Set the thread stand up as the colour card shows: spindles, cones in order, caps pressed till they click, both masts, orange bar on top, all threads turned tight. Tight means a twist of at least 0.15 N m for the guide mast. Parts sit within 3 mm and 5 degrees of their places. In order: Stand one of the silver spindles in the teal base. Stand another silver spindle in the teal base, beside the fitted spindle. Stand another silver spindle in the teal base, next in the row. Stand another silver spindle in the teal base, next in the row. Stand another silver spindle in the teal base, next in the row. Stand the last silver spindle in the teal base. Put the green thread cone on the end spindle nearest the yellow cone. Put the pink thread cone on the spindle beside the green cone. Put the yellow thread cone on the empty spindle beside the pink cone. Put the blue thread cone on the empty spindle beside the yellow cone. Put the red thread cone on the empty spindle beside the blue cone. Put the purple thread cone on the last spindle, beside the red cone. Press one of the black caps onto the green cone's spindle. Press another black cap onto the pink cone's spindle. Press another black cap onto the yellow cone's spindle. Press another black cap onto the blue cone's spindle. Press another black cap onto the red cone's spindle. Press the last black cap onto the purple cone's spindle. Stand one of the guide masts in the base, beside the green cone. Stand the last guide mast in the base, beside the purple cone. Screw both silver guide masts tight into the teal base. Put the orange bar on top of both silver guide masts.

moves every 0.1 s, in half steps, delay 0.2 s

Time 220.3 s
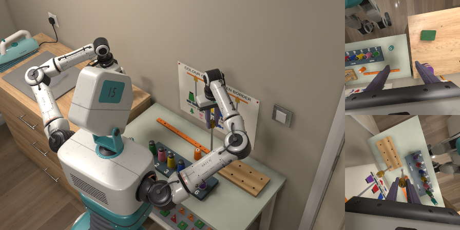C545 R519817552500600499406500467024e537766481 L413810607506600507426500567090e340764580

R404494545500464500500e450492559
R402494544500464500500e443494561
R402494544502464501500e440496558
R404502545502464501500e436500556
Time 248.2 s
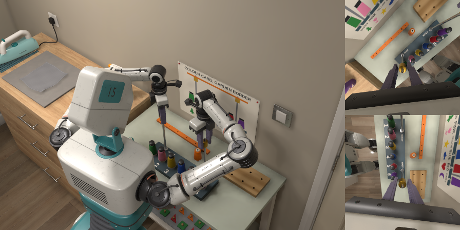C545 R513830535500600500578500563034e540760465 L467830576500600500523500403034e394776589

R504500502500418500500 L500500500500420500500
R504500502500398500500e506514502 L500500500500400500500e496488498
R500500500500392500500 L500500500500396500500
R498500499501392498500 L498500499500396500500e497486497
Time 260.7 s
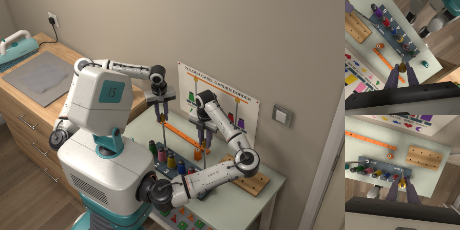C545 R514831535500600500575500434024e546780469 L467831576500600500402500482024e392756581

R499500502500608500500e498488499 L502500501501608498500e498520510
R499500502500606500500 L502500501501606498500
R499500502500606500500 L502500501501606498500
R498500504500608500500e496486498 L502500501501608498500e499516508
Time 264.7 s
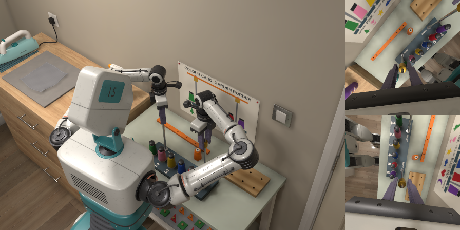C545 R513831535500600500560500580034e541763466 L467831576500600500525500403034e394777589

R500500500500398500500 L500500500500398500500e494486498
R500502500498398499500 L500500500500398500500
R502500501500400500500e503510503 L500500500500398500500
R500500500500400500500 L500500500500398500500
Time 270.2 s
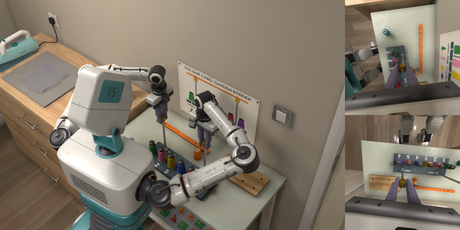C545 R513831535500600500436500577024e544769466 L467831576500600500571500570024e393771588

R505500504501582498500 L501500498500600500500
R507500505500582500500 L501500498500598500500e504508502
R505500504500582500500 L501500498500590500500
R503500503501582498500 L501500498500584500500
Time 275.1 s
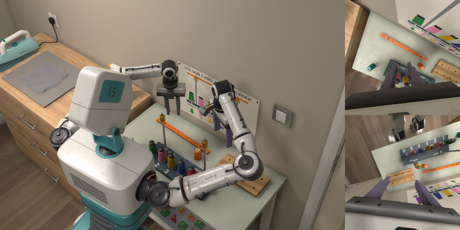C545 R532809526505600503457499590089e544765454 L480838593502600500600498493037e404776585

R524496488501454498500e502504479 L518540525500448496500
R522496488501456498500 L518542525502448496500
R520496489503458499500 L517546522502446496500
R519502490503460499500 L517552522502448496500
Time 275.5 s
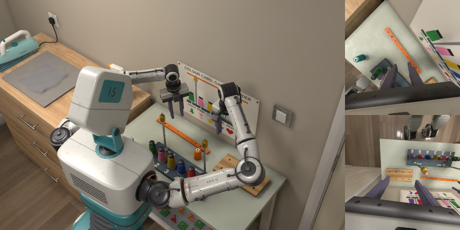C545 R537808523504600505428500570089e545767450 L484847598504600501594496534037e407781585

R516512493501472498500 L513570521503458499500
R508518497501484498500 L512580513503468499500
R503514499500492500500 L505568509501482498500
L503546503500494500500e505518498
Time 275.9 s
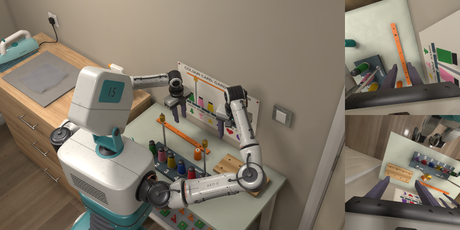C545 R541809521503600508412499547089e546770446 L487860603505600504575494566037e411788583

L502522501
L500506500
hold
R500500500
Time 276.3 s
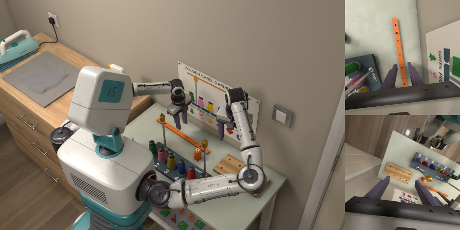C545 R541811521503600508410499544089e546771445 L488870604504600504569494572037e413793582

hold
hold
L498520499
L498544499
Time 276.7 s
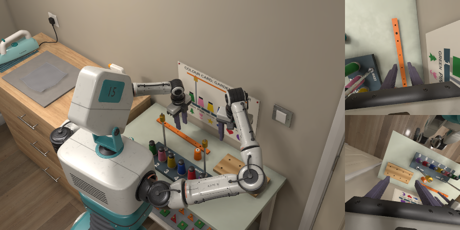C545 R541811521503600508410499544089e546771445 L488871604505600505569494572037e413793582

L496566498
L499574497501500498500
L499560497
L500538500
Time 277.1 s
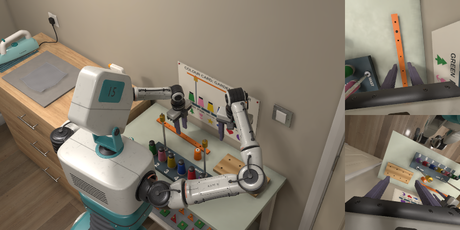C545 R542811521503600508410499544089e546771445 L488881604504600504569494572037e413798582

L500518500
hold
hold
L500498500500500500463
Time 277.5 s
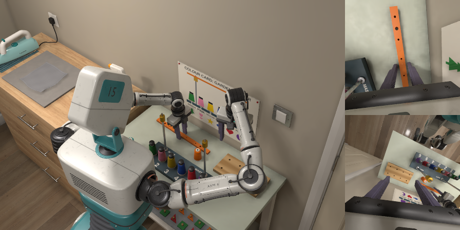C545 R542811521503600508410499544089e546771445 L488889603505600505569493572037e413804581

hold
hold
hold
hold
hold
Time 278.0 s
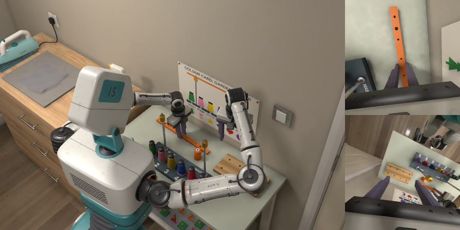C545 R542811521503600508410499544089e546771445 L487889603505600505569493572022e413804581

L500498500
L500482500
L500458500e497472507
L500430500e496458509
L500408500e490448509
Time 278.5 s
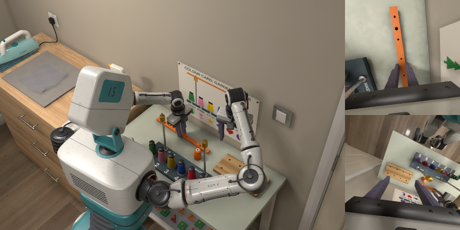C545 R542811521503600508410499544089e546771445 L488886603505600505569493572021e413803581

L500396500e491442505
L500392500
L500392500
L501392498
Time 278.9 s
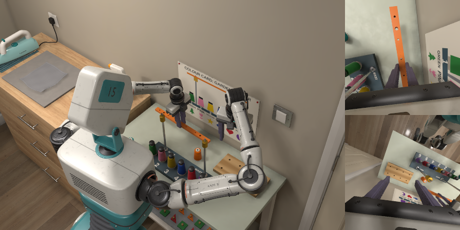C545 R541811521503600508410499544089e546771446 L488865603505600505569493572021e411792583

L500394489
L502396475e501444487
L504408454e502444486
L504420432
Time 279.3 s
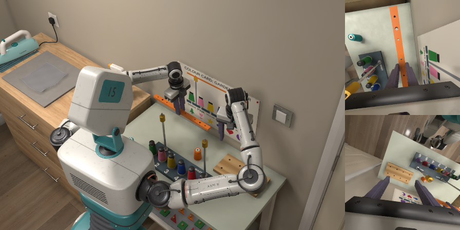C545 R541811521503600508410499544089e546771446 L488842602505600505569493572021e411781582

L504434417500498500500
L505446407
L506456401499498502500
L506462401499498502500e516468476
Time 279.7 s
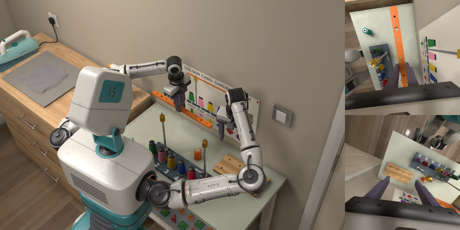C545 R542811521503600508410499544089e546771446 L488825586506600506568492573021e410770580

L508466402498498499500e516470476
L505472407498498499500e516476476
L503488430
L502504458
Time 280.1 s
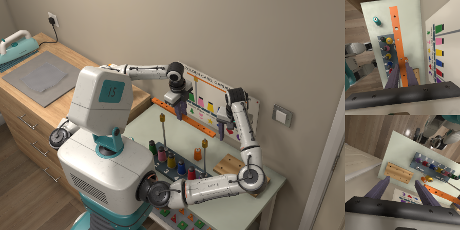C545 R542811520503600508410499544089e546771446 L490817564505600506567492574021e413763575

L501506481
hold
L500500500
hold
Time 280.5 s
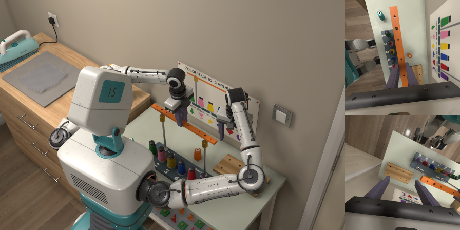C545 R542811521503600508410499544089e546771446 L490816556505600505567493574021e415762572

hold
hold
L500500500
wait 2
L500502500
L500504500500498500500
L499504502
L499506502
L498506499
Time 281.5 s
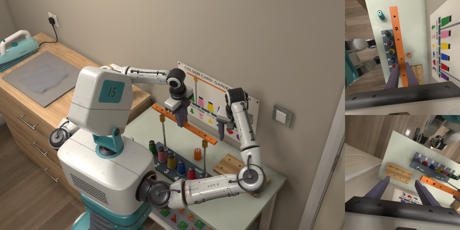C545 R542811521503600508410499544089e546771446 L490817556505600505566493574021e415762573

L500506500
L500504500
L500504500
L500506500
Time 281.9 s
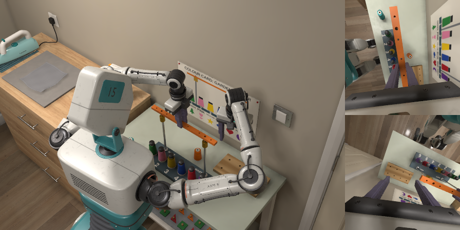C545 R542811521503600508410499544089e546771446 L490818556505600505566493575021e415763573

L500506500
L500506500
L500508500
L500508500
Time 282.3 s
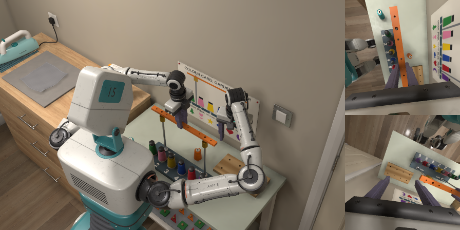C545 R541811521503600508410499544089e546771446 L490820556505600505566493575021e415763573

L500506500
L500506500
L500508500
L500508500
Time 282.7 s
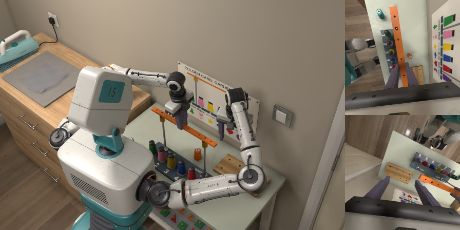C545 R541811521503600508410499544089e546771446 L490821556505600505566493575021e415764574

L500508500
hold
hold
L500502500500500500515
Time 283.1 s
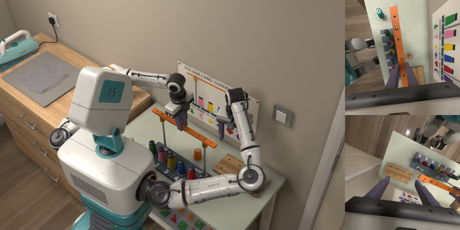C545 R542811521503600508410499544089e546771446 L490823556505600505566493575021e415765574

hold
hold
hold
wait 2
L500496500
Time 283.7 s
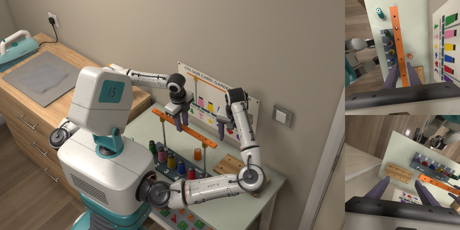C545 R541811521503600508410499544089e546771446 L490823556505600505566493575036e415765574

L500480500
L499462497
L489448485e494468489
L475442470499500502540e487462488
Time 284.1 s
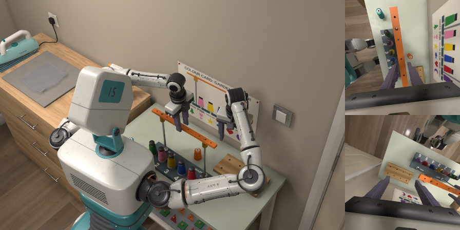C545 R542811521503600508410499544089e546771446 L490822556505600505566493575036e415764574

L455444451497500503540e479466494
L442452435497500503540e475470498
L434460428496500505540e475470498
L433464425496500505540e476472496
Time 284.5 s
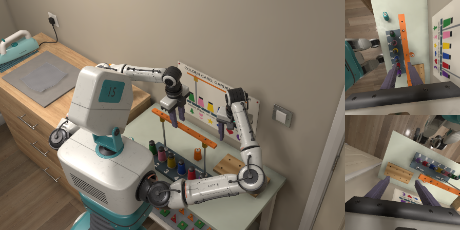C545 R542811520503600508410499544089e546771445 L484810549504600504566494575039e412757572

L435468426496500505540e479474494
L439472432496500505528e483478493
L454488449496500505500e489486495
L472506467
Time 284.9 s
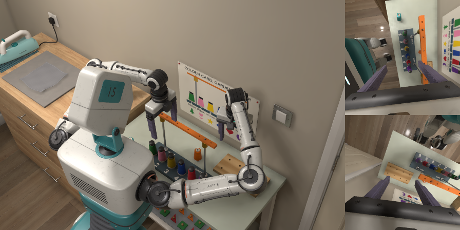C545 R541811520503600508410499544089e546771445 L470801534502600502566497575119e407751571

L487508484
hold
hold
hold
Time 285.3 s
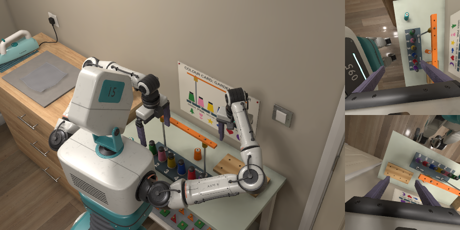C545 R542811521503600508410499544089e546771445 L463801526500600501566499575128e405749571

hold
hold
hold
hold
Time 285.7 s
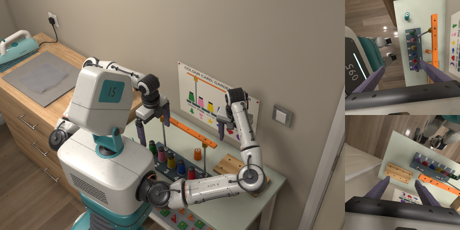C545 R542811521503600508410499544089e546771445 L463801526500600500566500575128e405749571

hold
hold
hold
hold
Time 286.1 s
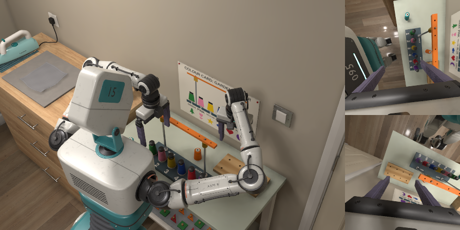C545 R541811521503600508410499544089e546771446 L463801526500600500566500575128e405749571

hold
hold
hold
hold
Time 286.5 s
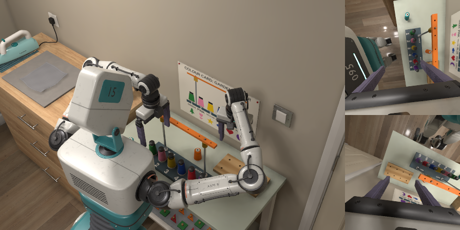C545 R541811521503600508410499544089e546771446 L463801526500600500566500575128e405749571

done
